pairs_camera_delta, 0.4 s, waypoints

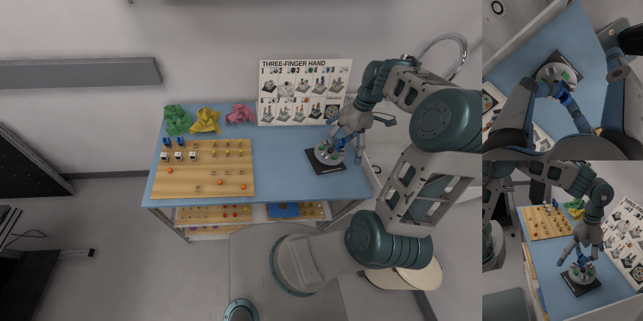R 383 -77 728, 2 59 81, -98 19 -12, 21, tips 0 -20 155, 104 0 152, 0 19 156, -105 0 153. Base. Head -2 57. Camera 730, 0 -55 -83

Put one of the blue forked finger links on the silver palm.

position x=-17 y=-35 z=+25 rotation rx=+5.4 ry=+4.8 rz=-3.8 grip=-15 thumb thumb_x=+0 thumb_y=+23 thumb_z=-13 index index_x=-6 index_y=+0 index_z=+3 middle middle_x=+0 middle_y=-35 middle_z=-25 ring ring_x=+5 ring_y=+0 ring_z=+2 | base forward=+0 left=+0 turn_left=+0.0 | head pan=-0.1 tilt=-0.1
